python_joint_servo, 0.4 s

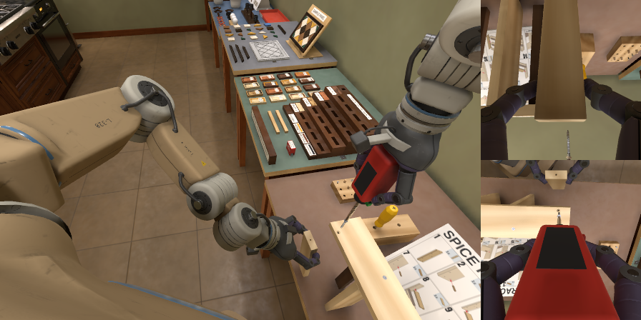R joints 122 -10 -115 71 -69 39 130, 409 -30 450, 0 2 -100, 75 66 1, 34, tips 0 -27 145, 0 24 146. L joints 74 23 -126 116 3 -50 0, 357 14 242, 49 -55 -67, 74 67 -1, 38, tips 0 28 145, 0 -27 146. Torso joints 700. Base. Camera 84 42 788, 57 35 -74, 52 -86 0
right.servo_j([2.132, -0.173, -2.008, 1.245, -1.213, 0.688, 2.274])
right.gripper.move(0.034)
right.move_thumb(0.000, -0.027, 0.145)
right.move_index(0.000, 0.024, 0.146)
left.servo_j([1.289, 0.394, -2.192, 2.024, 0.049, -0.865, -0.002])
left.gripper.move(0.038)
left.move_thumb(0.000, 0.028, 0.145)
left.move_index(0.000, -0.027, 0.146)
torso.move(0.700)
base.move(0.000, 0.000, 0.000)

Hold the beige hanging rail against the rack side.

right.servo_j([2.133, -0.173, -2.008, 1.245, -1.213, 0.689, 2.274])
right.gripper.move(0.019)
right.move_thumb(0.000, 0.012, 0.126)
right.move_index(0.000, -0.028, 0.108)
left.servo_j([1.154, 0.385, -2.164, 1.859, 0.268, -0.733, -0.234])
left.gripper.move(0.023)
left.move_thumb(0.000, -0.011, 0.126)
left.move_index(0.000, 0.028, 0.111)
